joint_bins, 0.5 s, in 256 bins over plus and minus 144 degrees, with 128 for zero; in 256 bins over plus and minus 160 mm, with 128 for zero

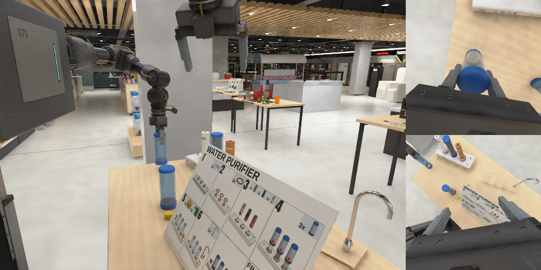R joints 105 34 -69 107 -84 14 -75, 532 -119 487, 21 46 -86, 91 -42 0, 110. L joints 95 74 -118 113 -67 -8 -36, 378 494 151, 0 0 -100, 29 -96 0, 55. Torso joints 848. Base. Camera 437 -665 480, 12 96 -26, 99 -13 0

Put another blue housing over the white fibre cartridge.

128 128 128 128 128 128 128 255 146 123 124 124 118 140 151 94 129 128 128 128
